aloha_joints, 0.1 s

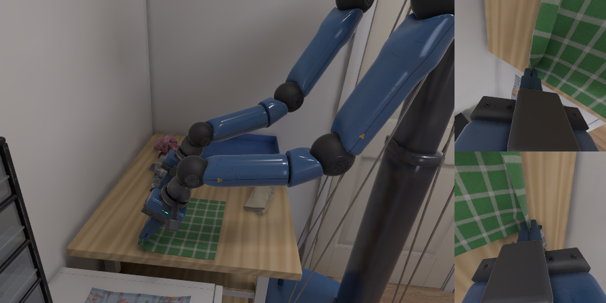R joints -27 27 53 -15 -52 -56, 649 19 43, 52 3 -85, 85 -1 52, 5. L joints 2 17 70 1 -54 -93, 651 233 45, 53 0 -85, -85 1 -53, 2. Torso joints 815. Base. Camera 480 828 583, -3 -90 -44, -100 0 6
[0.039, 0.290, 1.217, 0.026, -0.950, -1.624, 0.02, -0.467, 0.475, 0.926, -0.269, -0.903, -0.984, 0.05, 0.815, 0.000, 0.000, 0.000]

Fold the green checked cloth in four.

[0.040, 0.284, 1.230, 0.027, -0.959, -1.626, 0.00, -0.470, 0.459, 0.958, -0.267, -0.918, -0.981, 0.00, 0.815, 0.000, 0.000, 0.000]
